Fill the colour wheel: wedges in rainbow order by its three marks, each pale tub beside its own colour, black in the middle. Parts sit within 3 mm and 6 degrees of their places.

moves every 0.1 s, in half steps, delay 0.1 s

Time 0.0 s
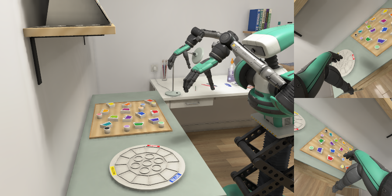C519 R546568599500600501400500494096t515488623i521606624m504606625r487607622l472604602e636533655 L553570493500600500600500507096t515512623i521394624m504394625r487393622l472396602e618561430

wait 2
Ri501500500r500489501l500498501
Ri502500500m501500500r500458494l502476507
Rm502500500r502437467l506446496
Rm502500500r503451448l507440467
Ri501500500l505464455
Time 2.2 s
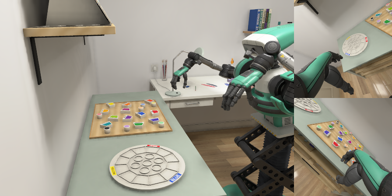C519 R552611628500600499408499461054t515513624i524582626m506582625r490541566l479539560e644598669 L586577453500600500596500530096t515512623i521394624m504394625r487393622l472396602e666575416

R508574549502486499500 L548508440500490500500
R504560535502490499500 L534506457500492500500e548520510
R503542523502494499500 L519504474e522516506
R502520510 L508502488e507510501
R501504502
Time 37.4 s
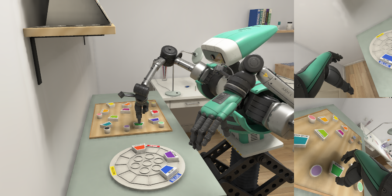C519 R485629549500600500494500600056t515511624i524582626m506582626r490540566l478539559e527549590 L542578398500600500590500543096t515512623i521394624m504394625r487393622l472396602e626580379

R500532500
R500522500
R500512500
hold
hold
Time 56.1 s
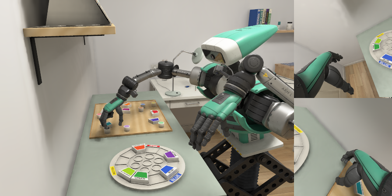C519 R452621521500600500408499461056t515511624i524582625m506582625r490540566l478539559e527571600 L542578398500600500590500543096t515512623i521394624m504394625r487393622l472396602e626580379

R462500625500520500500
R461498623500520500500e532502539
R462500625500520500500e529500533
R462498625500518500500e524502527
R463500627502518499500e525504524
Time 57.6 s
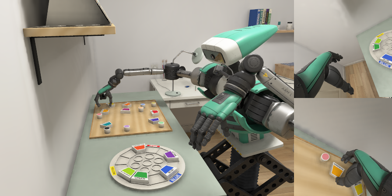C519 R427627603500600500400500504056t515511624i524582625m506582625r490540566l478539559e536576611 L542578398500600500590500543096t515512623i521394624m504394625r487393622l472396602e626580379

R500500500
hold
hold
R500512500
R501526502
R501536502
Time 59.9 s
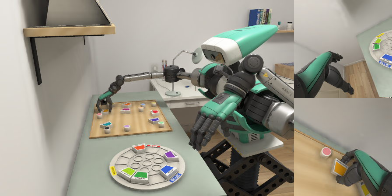C519 R427636603500600500400500504043t515516624i524574625m506574626r490540566l478539559e535580610 L542578398500600500590500543096t515512623i521394624m504394625r487393622l472396602e626580379

Rt502528493i499487497m500487496r500500497l501501497
R500490500t502529492i499485496m500485495r500500497
R500472500i498485497r500500497l500500498
R502456490r500500497l500500498e503480503
R508452477r500500497l500500498e507476506
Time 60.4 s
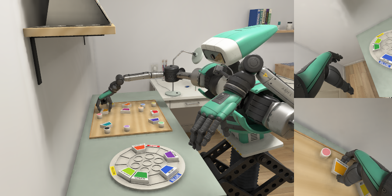C519 R427634603500600500400500504040t515519624i524574625m507574625r490540562l479540555e536579611 L541579398500600500590500543096t515512623i521394624m504394625r487393622l472396602e626580379

R513454455
R520454435500502500500r500501497l500501498
R527462410499504498500
R535478389499504498500
R540492374500504500500r500501499l500501499e496488495
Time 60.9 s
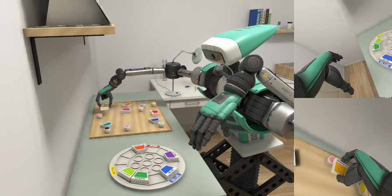C519 R432623588500600500400500506040t515519624i524574625m507574625r490541557l478541552e537574612 L542578398500600500590500543096t515512623i521394624m504394625r487393622l472396602e626580379

R542498369500504500500e488488488
R540498370499504498500e480486478
R540500370499504498500r499501499
R540500370499504498500
R542500369500506500500
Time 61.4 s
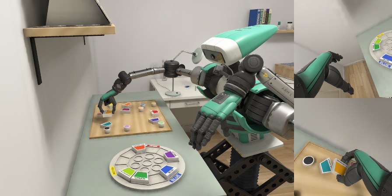C519 R441622558500600501400500509040t515519624i524574625m507574625r490542556l478542551e534571608 L542578398500600500590500543096t515512623i521394624m504394625r487393622l472396602e626580379

R540498370e459488446
R542500369497504499500e458484437
R540498370497504499500
R540500370499504498500
R540498370500504500500e460492411
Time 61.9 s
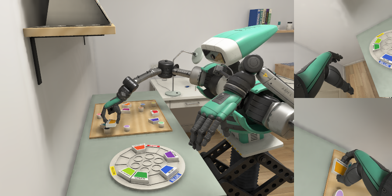C519 R451622525500600500401500513040t515519624i524574625m507574625r490542556l478542551e523569594 L542579398500600500590500543096t515512623i521394624m504394625r487393622l472396602e626580379

R543500371500504500500e465490402
R543498371500504500500e470490395
R542498369500504500500
R540504374500504500500
R537510382498504501500
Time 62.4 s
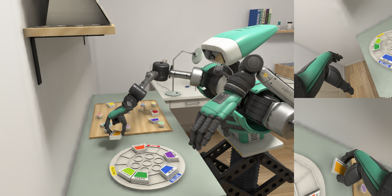C519 R463622489500600500401500517040t515519624i524574625m507574625r490542556l478542551e514568563 L542579398500600500590500543096t515512623i521394624m504394625r487393622l472396602e626580379

R532516397498504501500e500508402
R527518417e504510418
R520516439500502500500e506508439
R512518462e505510461
R507516482
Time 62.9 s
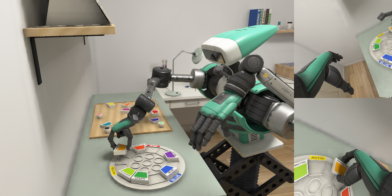C519 R469626467500600500402500520040t515519624i524574625m507574625r490542556l478542551e515570544 L542579398500600500590500543096t515512623i521394624m504394625r487393622l472396602e626580379

R503508492
hold
Rt503528493i499485497r500501500
hold
hold
R501504502500502500500
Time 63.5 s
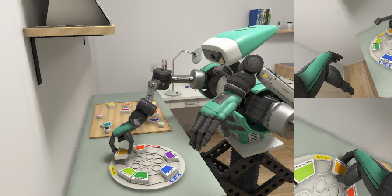C519 R470628466500600500402500520040t515519624i524574625m507574625r490543556l478542551e515571544 L542579398500600500590500543096t515512623i521394624m504394625r487393622l472396602e626580379

R501510502
R500520500
R500526500
R500528500
R500522500
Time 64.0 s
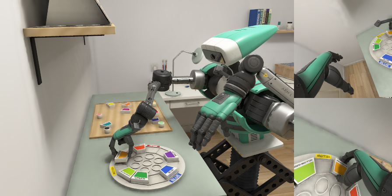C519 R470633466500600500402500521040t515518624i524573625m507574625r490543556l478542551e515574543 L542579398500600500590500543096t515512623i521394624m504394625r487393622l472396602e626580379

R500512500t504529492m499485496
hold
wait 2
R500504500t501515497i499493499m499493498
R500506500t500501500i500500501m500499500
Rt500499500i500501500m500501500
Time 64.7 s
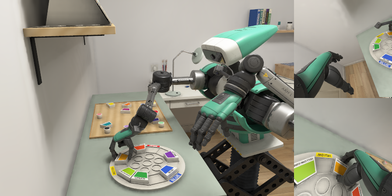C519 R470635466500600500402500521041t515518624i524574625m506574625r490543556l478542551e515574543 L542578398500600500590500543096t515512623i521394624m504394625r487393622l472396602e626580379

R503504501t500499500i500502500m500502500
R503496501t500499500i500502499m500502500
R500484500t500498500i500502500m500502500
R500466500t500494500i500507500m500507500r500499502l501498502
R499454503t500495500i500505500m500506500r500498506l500499502
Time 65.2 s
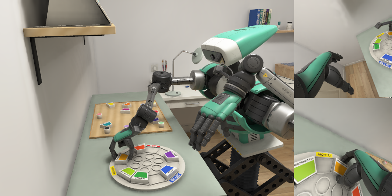C519 R470634466500600500402500521047t515515624i524577625m506577626r490543556l478542551e515574543 L541579398500600500590500543096t515512623i521394624m504394625r487393622l472396602e626580379

R501450517500502500500t500497500r500499505l500498505e500470520
R498454536e497470534
R495462561500504500500t500501500r500500502e495474554
R496472582500506500500r500500502l501500502e495482576
R494486609500508500500r500500502e499488598
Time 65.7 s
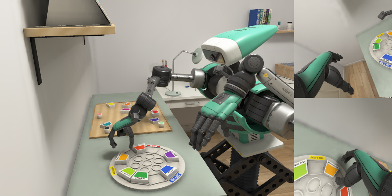C519 R469623472500600500403500522056t515511624i524582625m506583626r490541562l478539556e515568550 L542578398500600500590500543096t515512623i521394624m504394625r487393622l472396602e626580379

R494494629500510500500r500500502l501500502e506494615
R492498638502510499500e515500622
R492498640502510499500r500499501e525502620
R492500638501510497500r500499501l500500501e534502616
R492500638499510498500e543504612
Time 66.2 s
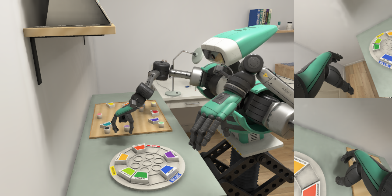C519 R468621507499600500405499531056t515512624i524582625m506583626r490541565l479539559e519567584 L542579398500600500590500543096t515512623i521394624m504394625r487393622l472396602e626580379

R492500638502510499500e551504604
R492500640502510499500e560504600
R494500638502510499500
R494500638500510500500
R494500638500510500500
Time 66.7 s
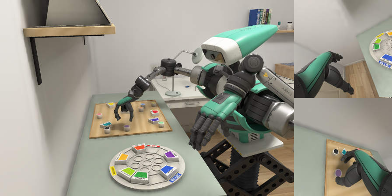C519 R466621542500600500408500539056t515512624i524582625m506583626r490540566l479539560e534569608 L542578398500600500590500543096t515512623i521394624m504394625r487393622l472396602e626580379

R492500640500512500500
R492498638502510499500
R492498638502510499500
R492498638500510500500
R494500638500512500500
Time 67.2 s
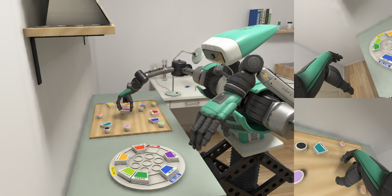C519 R464621577500600500412500547055t515512624i524582625m506583626r490540566l479539560e553574623 L542578398500600500590500543096t515512623i521394624m504394625r487393622l472396602e626580379

R494500638501510502500
R494500638503510501500
R492502640500510500500
R493508636500510500500
R495516620500510500500
